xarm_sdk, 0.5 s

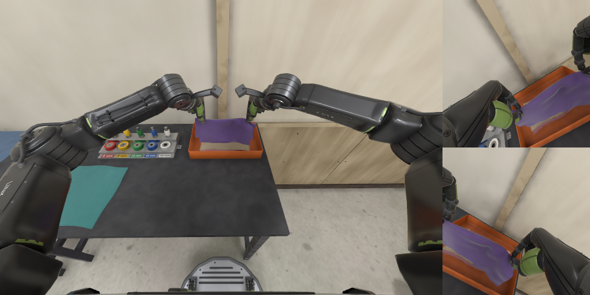R 593 -110 1054, 14 15 -98, 99 1 15, 0, tips 15 41 123, 16 55 124, 6 45 63, -10 43 56, -22 42 51. L 589 71 1054, 14 -15 -98, -99 1 -14, 0, tips 16 -39 123, 17 -53 124, 7 -45 63, -10 -43 56, -22 -42 51. Base. Head 0 46. Camera 105 0 1395, 69 0 -72, 0 -100 0
right.set_servo_cartesian([592.7, -109.9, 1054.0, 171.4, -8.6, 92.0])
right.set_gripper_position(0)
right.move_thumb(14.9, 40.6, 123.2)
right.move_index(16.4, 54.6, 124.5)
right.move_middle(6.5, 44.6, 62.9)
right.move_ring(-9.9, 42.5, 55.9)
right.move_little(-21.8, 41.7, 50.8)
left.set_servo_cartesian([588.5, 71.5, 1053.5, -171.7, -8.2, -91.8])
left.set_gripper_position(0)
left.move_thumb(15.5, -38.9, 123.2)
left.move_index(16.8, -53.4, 123.6)
left.move_middle(6.7, -45.2, 62.6)
left.move_ring(-10.1, -42.6, 55.7)
left.move_little(-22.0, -41.8, 50.8)
base.move(0.0, 0.0, 0.0)
head.move(0.0, 45.9)

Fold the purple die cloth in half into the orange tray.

right.set_servo_cartesian([596.9, -110.3, 1012.5, 171.2, -8.6, 92.0])
right.move_thumb(15.7, 47.7, 120.7)
right.move_index(17.6, 47.4, 121.9)
right.move_middle(6.4, 44.4, 63.1)
right.move_ring(-10.0, 42.7, 55.8)
right.move_little(-21.2, 41.0, 51.2)
left.set_servo_cartesian([592.8, 71.4, 1011.6, -171.6, -8.3, -91.8])
left.move_thumb(15.7, -45.0, 121.2)
left.move_index(17.7, -48.8, 121.4)
left.move_middle(6.6, -45.3, 62.6)
left.move_ring(-10.3, -42.8, 55.6)
left.move_little(-21.6, -41.8, 50.7)
base.move(0.1, 0.0, 0.0)
